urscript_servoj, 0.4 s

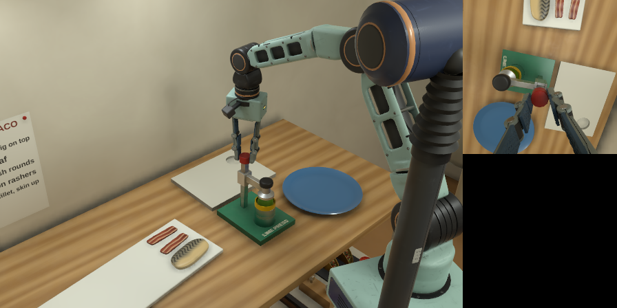R joints -11 33 15 84 -9 64 -113, 544 193 203, 0 0 -100, 64 77 0, 30. Torso joints 407. Base. Camera -643 655 1025, 79 -28 -54, -33 -94 1
servoj([-0.1842, 0.5727, 0.2577, 1.4725, -0.1584, 1.1167, -1.9734])
rq_move(199)
set_torso([0.407])
set_base([0.000, 0.000, 0.0000])

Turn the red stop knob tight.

servoj([-0.3277, 0.5598, 0.0514, 1.4707, -0.0332, 1.1141, -1.1612])
rq_move(214)
set_base([0.000, 0.000, 0.0001])
